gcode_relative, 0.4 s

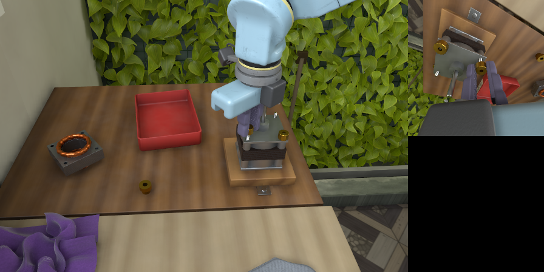R 507 -234 120, 0 0 -100, 80 60 0, 15. Camera 618 214 463, -5 -77 -63, -100 6 1

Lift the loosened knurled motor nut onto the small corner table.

G91 G1 X16.3 Y0.9 Z16.7 A-0.1 B-0.3 C-25.3 S0.0
